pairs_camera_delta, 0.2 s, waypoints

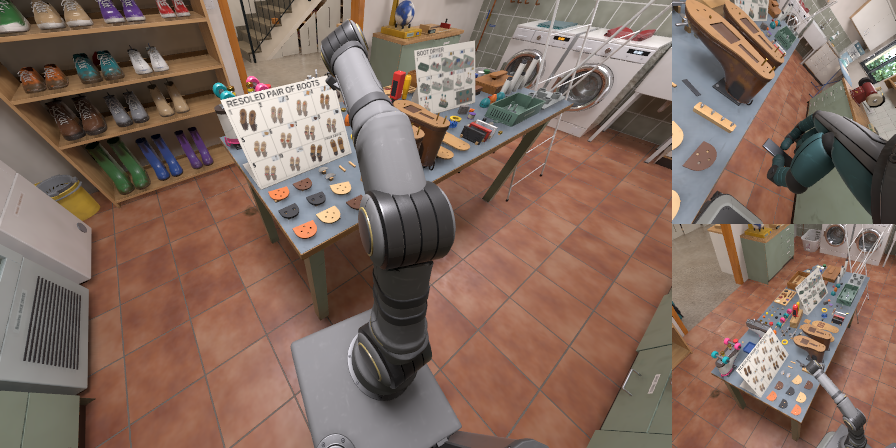R 99 -190 544, -5 68 73, 93 -24 29, 4, tips 15 27 91, 15 49 91, 5 38 54. Base. Head -22 50. Camera 553, 0 -64 -77

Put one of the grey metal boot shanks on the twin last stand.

position x=-1 y=+0 z=-1 rotation rx=-0.3 ry=-0.3 rz=-0.1 grip=-4 thumb thumb_x=+0 thumb_y=+4 thumb_z=-2 index index_x=+1 index_y=-3 index_z=-1 middle middle_x=+0 middle_y=-1 middle_z=+1 | base forward=+4 left=-58 turn_left=+4.3 | head pan=+0.0 tilt=-0.1
